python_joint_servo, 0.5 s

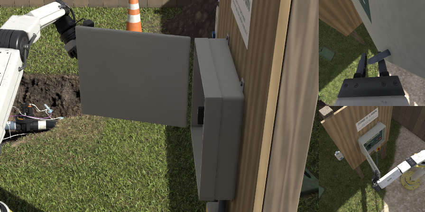R joints -36 54 48 -37 98 118, 628 238 1142, 11 -66 -74, -99 -16 0, 25. Camera -238 -868 1822, 62 60 -50, 70 -72 1
arm.servo_j([-0.630, 0.943, 0.830, -0.649, 1.717, 2.057])
arm.gripper.move(0.025)

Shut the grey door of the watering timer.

arm.servo_j([-0.630, 0.941, 0.833, -0.649, 1.716, 2.057])
arm.gripper.move(0.000)
